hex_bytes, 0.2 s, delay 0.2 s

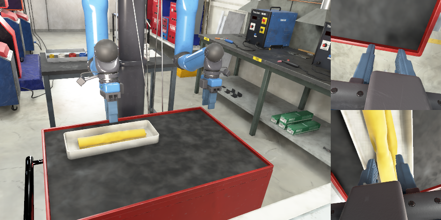R -154 433 786, 10 97 -21, 41 -23 -88, 34. L 220 467 1018, 3 100 -8, -38 8 92, 38. Base. Camera 1485, 3 45 89, 100 -7 0

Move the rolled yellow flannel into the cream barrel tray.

80382B6AC71E81780C5CD80080080080080080098E800800800
